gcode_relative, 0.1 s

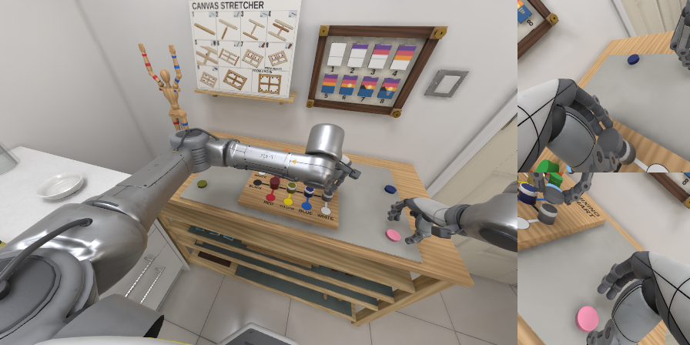R 524 -291 63, 2 1 -100, 97 26 2, 56, tips 13 15 134, 26 86 135, 7 87 136, -11 44 71. L 603 -87 105, 2 -1 -100, -87 50 -2, 31, tips 14 -23 134, 26 -71 135, 6 -70 135, -11 -47 60. Base. Camera 135 23 530, 71 23 -67, 30 -95 0

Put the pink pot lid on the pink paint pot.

T1 G91 G1 X0.0 Y0.0 Z0.0 A0.0 B0.0 C0.0 S56.2
T2 G91 G1 X0.2 Y0.3 Z0.0 A0.0 B0.0 C0.0 S15.9
